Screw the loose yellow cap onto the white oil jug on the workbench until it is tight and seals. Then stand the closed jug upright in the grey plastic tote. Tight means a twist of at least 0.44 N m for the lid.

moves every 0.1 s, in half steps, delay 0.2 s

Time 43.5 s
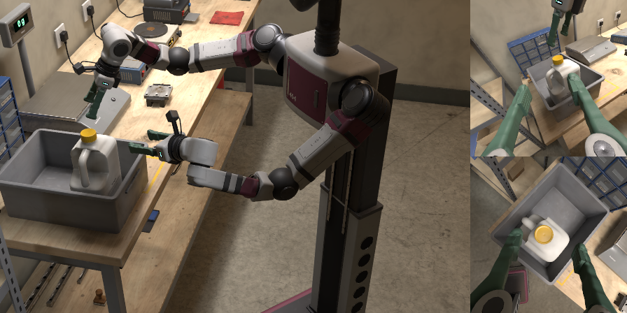C537 R392751650454588490477499597079e456734689 L434749604422524558560500580058e528766577

hold
hold
hold
hold
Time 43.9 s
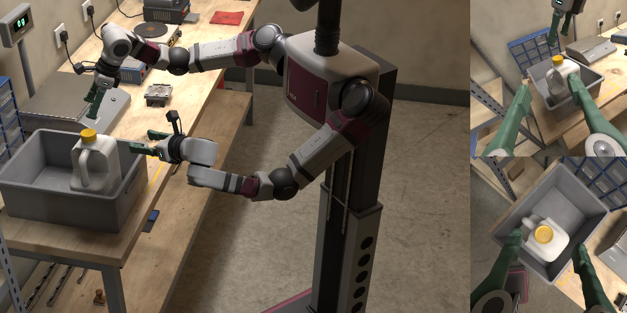C537 R392751650454588490477499597079e456734689 L434749604422524558560500580058e528766577

done
